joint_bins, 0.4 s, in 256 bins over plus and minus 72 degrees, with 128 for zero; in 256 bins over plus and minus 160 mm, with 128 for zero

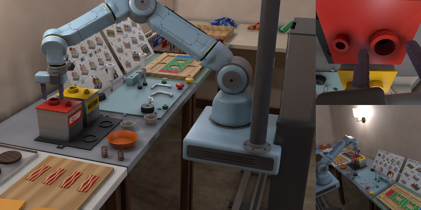R joints -2 52 38 74 -54 77 -84, 638 230 147, 1 -1 -100, 97 26 1, 50. Torso joints 514. Base. Camera -178 1432 688, 32 -87 -38, -94 -34 -1

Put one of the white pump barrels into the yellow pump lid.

140 122 126 136 133 125 138 191 128 128 128 128
